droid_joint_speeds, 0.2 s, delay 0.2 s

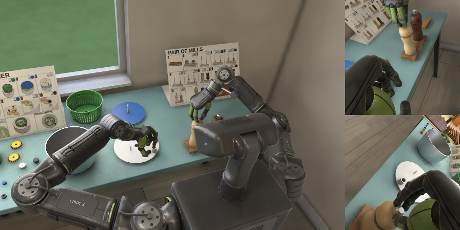R joints 73 35 -49 78 100 -96 -53, 512 -154 185, -1 0 -100, -10 100 0, 10, tips 15 35 124, 24 59 125, 6 60 126, -10 40 60, -21 40 55. L joints 99 62 -87 124 108 -55 24, 371 104 217, -28 -28 -92, -71 70 0, 14, tips 18 -26 107, 17 -68 108, 6 -44 74, -10 -40 66, -22 -39 59. Torso joints 369. Base. Camera -336 341 1079, 68 -29 -67, -34 -94 6

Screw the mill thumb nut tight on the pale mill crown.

[-0.15, 0.23, 0.03, 0.48, -0.27, 0.44, 0.85, 1.00, 0.000, 0.000, 0.000, 0.000, 0.000, 0.000, -0.003, -0.006, -0.009, 0.001, 0.004, -0.007, -0.002, 0.004, -0.005, 0.00, 0.00, 0.00, 0.00, 0.00, 0.00, 0.00, 0.85, 0.000, 0.000, 0.000, 0.000, 0.000, 0.000, 0.000, 0.000, 0.000, 0.000, 0.000, 0.000, 0.000, 0.000, 0.000, 0.000, 0.000, 0.000, 0.00]
